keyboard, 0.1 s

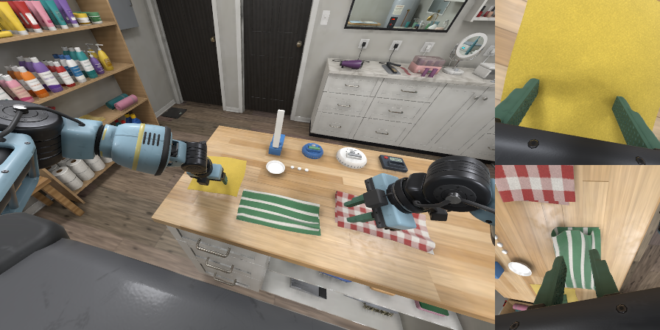R 275 412 238, -31 91 27, -9 26 -96, 30. L -138 527 446, 6 92 39, 99 0 -16, 93. Base. Head 15 45. Camera 1393, 0 71 71, 100 0 0

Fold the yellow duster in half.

L> a4 s12 k1 e1
